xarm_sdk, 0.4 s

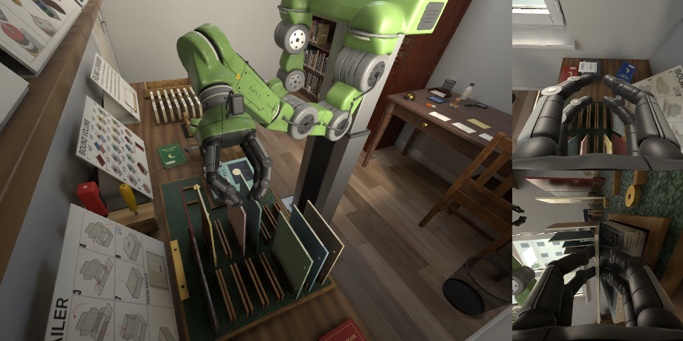R 492 18 86, -1 98 -18, 0 -18 -98, 0, tips 19 -7 146, 18 7 146, -18 7 146, -18 -7 146. L 556 482 416, 0 77 -64, 100 0 0, 13, tips 18 15 147, 18 -14 147, -18 -15 146, -18 15 147. Base. Camera 655 717 695, -33 -67 -66, -91 40 5
right.set_servo_cartesian([491.7, 18.4, 86.2, -100.5, 0.1, 0.5])
right.set_gripper_position(0)
right.move_thumb(18.8, -7.0, 145.6)
right.move_index(18.4, 7.3, 145.8)
right.move_middle(-18.4, 7.1, 145.9)
right.move_ring(-18.4, -7.3, 145.7)
left.set_servo_cartesian([555.5, 482.5, 415.5, -179.7, -50.2, 89.5])
left.set_gripper_position(90)
left.move_thumb(18.4, 14.9, 146.9)
left.move_index(18.4, -14.5, 146.7)
left.move_middle(-18.4, -15.0, 146.4)
left.move_ring(-18.4, 15.3, 146.7)
base.move(0.0, 0.0, 0.0)

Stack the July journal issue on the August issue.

right.set_servo_cartesian([491.8, 18.1, 86.6, -100.4, 0.2, 0.5])
right.move_thumb(18.7, 16.4, 130.9)
right.move_index(18.4, -26.5, 122.9)
right.move_middle(-18.4, -26.7, 123.2)
right.move_ring(-18.4, 25.6, 124.0)
left.set_servo_cartesian([555.6, 482.2, 415.7, -179.7, -50.2, 89.5])
left.set_gripper_position(93)
left.move_thumb(18.4, 15.0, 146.9)
left.move_index(18.4, -14.8, 146.8)
left.move_middle(-18.4, -14.6, 146.9)
left.move_ring(-18.4, 15.0, 147.1)
